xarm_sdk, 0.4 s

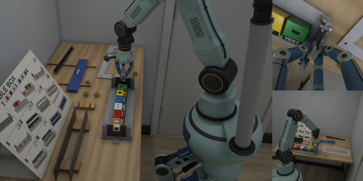R 339 -225 880, 1 -3 -100, -2 -100 3, 10, tips 0 -20 148, 7 6 147, -7 6 147. Base. Camera 281 896 1620, -1 -80 -59, -100 -3 6
arm.set_servo_cartesian([339.0, -225.0, 879.8, 178.3, -0.4, -1.1])
arm.set_gripper_position(59)
arm.move_thumb(0.0, -20.0, 148.1)
arm.move_index(7.3, 6.0, 147.5)
arm.move_middle(-7.1, 6.2, 147.2)
base.move(0.0, 0.0, 0.0)

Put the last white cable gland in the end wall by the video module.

arm.set_servo_cartesian([339.6, -224.7, 873.1, 178.3, -0.6, -1.0])
arm.set_gripper_position(0)
arm.move_thumb(0.0, -7.6, 142.6)
arm.move_index(5.2, -1.1, 144.8)
arm.move_middle(-4.5, -1.5, 144.2)
base.move(0.0, 0.1, 0.0)
